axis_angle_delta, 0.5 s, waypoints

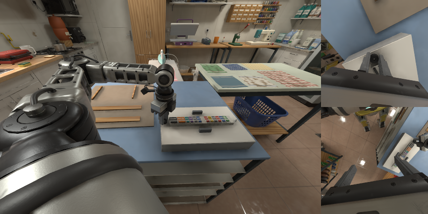R 279 -42 443, 0 0 -100, 0 100 0, 110. L 335 307 78, 0 0 -100, 98 20 0, 24. Base. Head 48 39. Camera 97 64 428, 52 58 -63, 74 -67 0

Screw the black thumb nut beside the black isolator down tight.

right position: 0.0 0.0 0.0
left position: -0.2 -0.1 0.0; rotation: 0.00 0.00 1.00 24.7; gripper: 3.9
base: 0.0 0.0 0.0
head: 0.0 -0.1
